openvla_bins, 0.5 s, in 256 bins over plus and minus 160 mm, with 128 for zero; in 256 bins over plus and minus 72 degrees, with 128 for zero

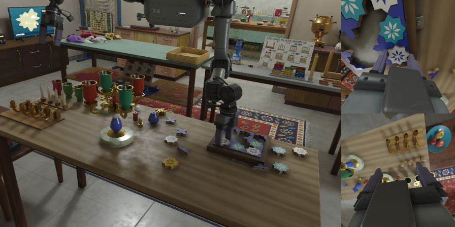R -562 -333 1230, -19 97 14, -86 -23 45, 94. L 224 109 1123, -5 91 42, -75 24 -61, 57. Base. Camera 605, 6 -91 -42

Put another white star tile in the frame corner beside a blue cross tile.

128 128 128 128 128 128 255 128 131 129 128 127 128 194 128 128 128
